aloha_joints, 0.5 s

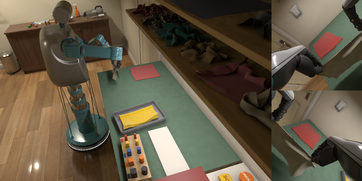R joints 87 30 -109 129 35 -90 113, 396 -95 171, 0 0 -100, 99 -10 0, 0, tips 14 38 124, 22 48 125, 5 48 125. L joints 33 24 -46 124 14 -94 43, 431 95 170, 0 0 -100, -98 19 0, 0, tips 16 -35 124, 22 -49 125, 5 -46 125. Torso joints 366. Base. Camera -10 -1548 1033, 29 74 -60, 91 -40 -6
[0.568, 0.423, -0.802, 2.157, 0.249, -1.648, 0.757, 0.00, 0.016, -0.035, 0.124, 0.022, -0.049, 0.125, 0.005, -0.046, 0.125, 1.523, 0.520, -1.910, 2.245, 0.612, -1.568, 1.966, 0.00, 0.014, 0.038, 0.124, 0.022, 0.048, 0.125, 0.005, 0.048, 0.125, 0.366, 0.000, 0.000, 0.000]

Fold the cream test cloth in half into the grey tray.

[0.657, 0.377, -0.769, 2.122, 0.304, -1.713, 0.729, 0.00, 0.018, -0.060, 0.114, 0.019, -0.031, 0.116, 0.005, -0.038, 0.120, 1.584, 0.555, -1.847, 2.231, 0.701, -1.549, 1.889, 0.00, 0.018, 0.065, 0.112, 0.019, 0.030, 0.116, 0.005, 0.040, 0.120, 0.366, 0.000, 0.000, 0.000]
